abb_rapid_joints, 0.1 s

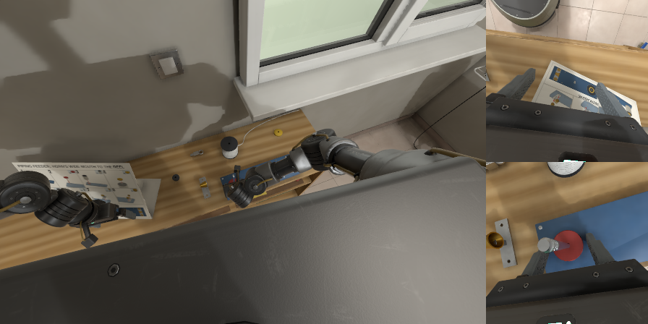R joints 43 12 -112 87 -16 -70 -57, 402 -43 37, 53 3 -85, 7 -100 0, 68. L joints 63 66 -103 121 -61 -28 139, 316 401 180, 0 0 -100, 0 100 0, 110. Torso joints 915. Base. Camera 111 -15 850, 43 -11 -90, -24 -97 0
T_ROB_R: MoveAbsJ [43.4,11.9,-112.0,87.4,-15.8,-69.7,-56.6], vmax, fine, tool0;
T_ROB_R: g_MoveTo 67.8;
T_ROB_L: MoveAbsJ [63.0,66.0,-103.4,120.7,-60.8,-28.0,138.6], vmax, fine, tool0;
T_ROB_L: g_MoveTo 110.0;
Set_torso [914.9];
Set_base [0.0,0.0,0.0];

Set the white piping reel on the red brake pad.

T_ROB_R: MoveAbsJ [43.0,13.1,-110.3,91.0,-17.4,-72.4,-56.6], vmax, fine, tool0;
T_ROB_L: MoveAbsJ [63.0,66.0,-103.4,120.7,-60.8,-28.1,138.6], vmax, fine, tool0;
